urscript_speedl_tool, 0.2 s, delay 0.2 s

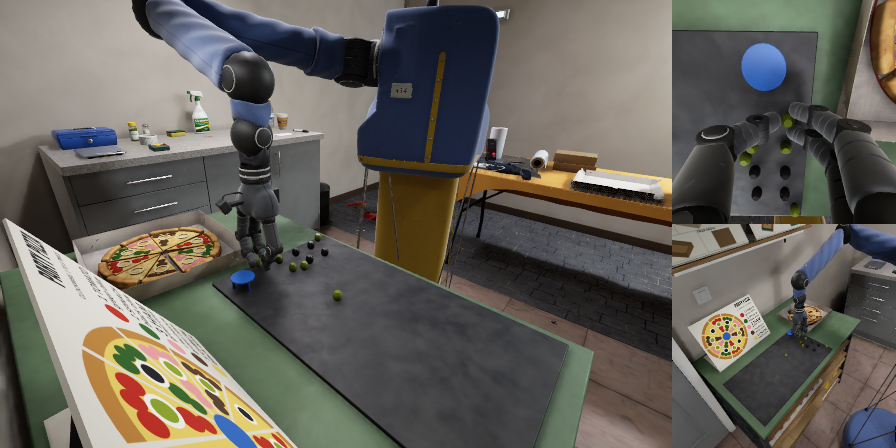R -156 354 600, 0 100 -1, -69 1 72, 8, tips 0 -15 176, 15 15 178, -15 14 178. Base. Camera 394, 1 41 91, 100 -2 0

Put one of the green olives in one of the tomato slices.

speedl(in_tool([0.128, 0.128, -0.091, 0.00, 0.00, 0.00]), a=5)
rq_move(248)
set_thumb([0.000, 0.000, 0.000])
set_index([0.000, 0.000, 0.000])
set_middle([0.000, 0.000, 0.000])
set_base([0.000, 0.000, 0.00])
